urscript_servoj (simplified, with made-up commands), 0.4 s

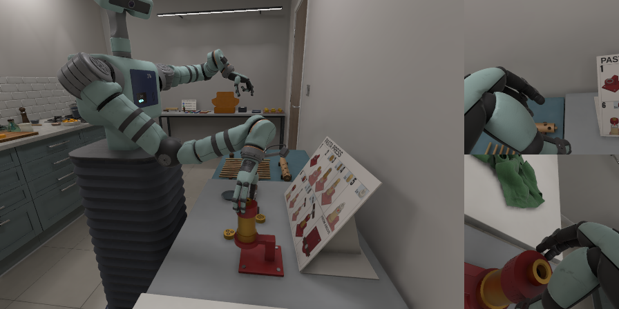R joints 40 -6 17 77 22 -164 167, 478 -301 187, 0 -1 -100, -40 -92 1, 61, tips 7 3 104, 20 76 106, 4 77 106. L joints 65 80 -45 136 89 -95 142, 438 202 441, 24 -43 -87, -87 -50 0, 34, tips 13 -7 105, 13 -71 105, 5 -36 62. Torso joints 369. Base. Camera 509 -828 499, -12 94 -32, 99 13 -2
right: servoj([0.6956, -0.0995, 0.3014, 1.3356, 0.3885, -2.8696, 2.9094])
right: rq_move(61)
right: set_thumb([0.007, 0.003, 0.104])
right: set_index([0.020, 0.076, 0.106])
right: set_middle([0.004, 0.077, 0.106])
left: servoj([1.1423, 1.3954, -0.7930, 2.3673, 1.5495, -1.6590, 2.4769])
left: rq_move(147)
left: set_thumb([0.013, -0.007, 0.105])
left: set_index([0.013, -0.071, 0.105])
left: set_middle([0.005, -0.036, 0.062])
set_torso([0.369])
set_base([0.000, 0.000, 0.0000])

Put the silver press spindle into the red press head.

right: servoj([0.6173, -0.0326, 0.1526, 1.5062, 0.4789, -2.8522, 2.6714])
right: rq_move(40)
right: set_thumb([0.012, -0.001, 0.104])
right: set_index([0.018, 0.079, 0.106])
right: set_middle([0.004, 0.079, 0.105])
set_base([0.000, 0.000, -0.0001])
